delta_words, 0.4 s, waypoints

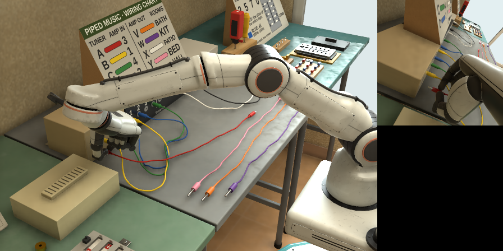R -223 754 1079, -19 97 13, 56 0 83, 0, tips 24 54 154, 26 79 156, 9 64 89, -15 61 79, -31 59 72. Base. Camera 800, 0 52 85, 100 0 0

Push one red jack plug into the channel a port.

R left 18 away 10 tipleft 1t501510495i502490494m500499501r500501499l501500500 B500500500
